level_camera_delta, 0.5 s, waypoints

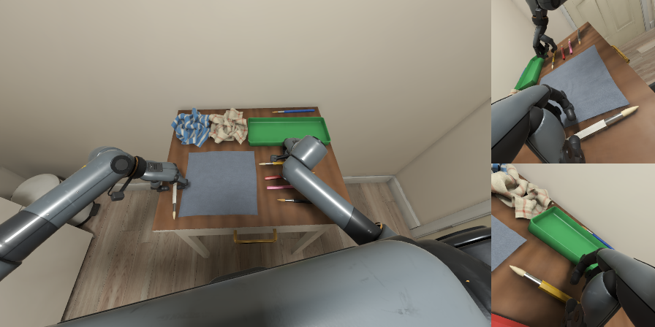R 155 610 421, 0 100 1, 4 -1 100, 11, tips 18 27 107, 26 65 109, 6 44 75, -13 40 67. L -245 611 305, 2 100 1, -95 2 -30, 12, tips 17 -27 108, 26 -66 109, 6 -44 75, -13 -40 67. Base. Head -13 56. Camera 1438, 0 83 55, 100 0 0

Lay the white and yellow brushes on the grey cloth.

R499514499498516500499t500500500i500500500m500501500r500501500 L499515500500491501499t500500500i500500500m500501500r500500499 B500500500
